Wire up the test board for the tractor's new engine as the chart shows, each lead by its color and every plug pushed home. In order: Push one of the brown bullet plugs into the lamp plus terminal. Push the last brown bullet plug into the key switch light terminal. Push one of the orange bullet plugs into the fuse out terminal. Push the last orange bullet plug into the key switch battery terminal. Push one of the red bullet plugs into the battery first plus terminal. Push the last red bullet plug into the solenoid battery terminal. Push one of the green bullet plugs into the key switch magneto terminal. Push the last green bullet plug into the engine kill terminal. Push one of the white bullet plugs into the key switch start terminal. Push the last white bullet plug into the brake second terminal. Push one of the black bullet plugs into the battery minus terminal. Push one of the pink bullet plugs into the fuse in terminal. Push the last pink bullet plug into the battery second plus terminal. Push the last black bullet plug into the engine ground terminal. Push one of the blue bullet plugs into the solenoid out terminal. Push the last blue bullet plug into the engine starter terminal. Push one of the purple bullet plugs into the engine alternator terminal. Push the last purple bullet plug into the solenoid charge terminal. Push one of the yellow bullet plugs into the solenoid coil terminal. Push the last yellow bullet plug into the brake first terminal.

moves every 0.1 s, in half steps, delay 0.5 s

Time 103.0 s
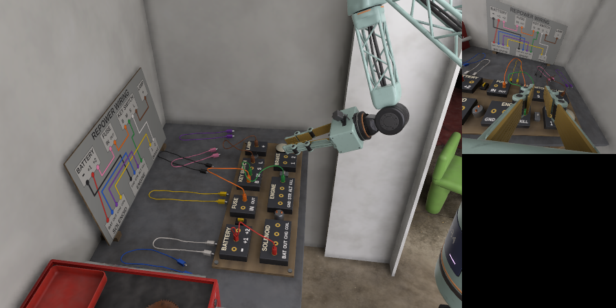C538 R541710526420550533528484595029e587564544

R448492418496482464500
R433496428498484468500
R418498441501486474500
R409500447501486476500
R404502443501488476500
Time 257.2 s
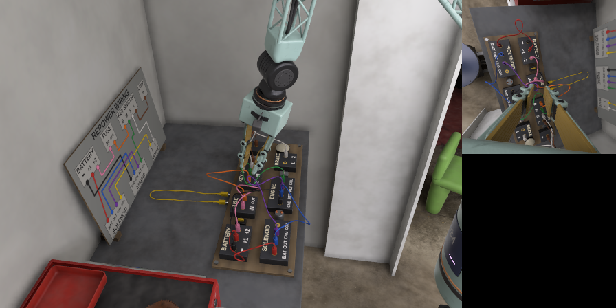C538 R505700491478597509416476549029e555506465

R426560539495566493500
R451580526495568493500
R470598516493568491500
R483612510493564491500
R491622507495558493500
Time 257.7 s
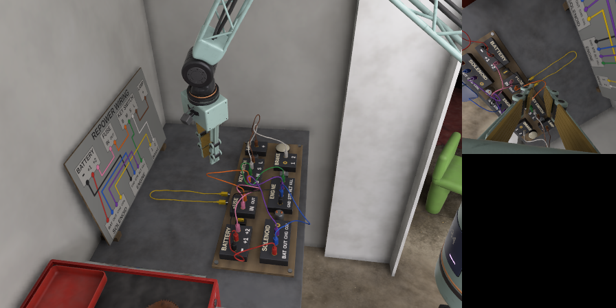C538 R470702508501599516440487579029e537522463

R496618502495548495500
R500598502498530496500
R500566504500514500500
R500532500
hold
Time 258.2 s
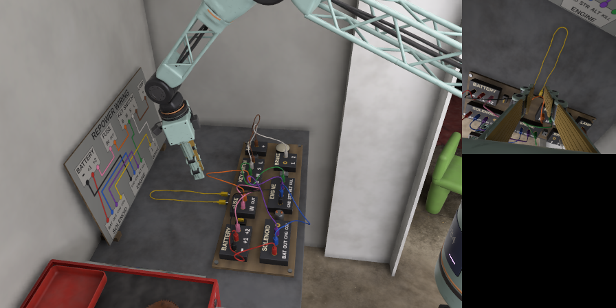C538 R460725513520598502497499600029e520556473

hold
hold
R516506496
R533508492
R549512488
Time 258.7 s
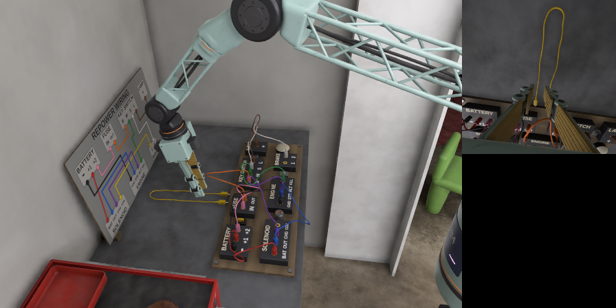C538 R459743513523597496517500599029e515578478

R555518487500498498500
R553530488
R543536491
R528534495
R512528497
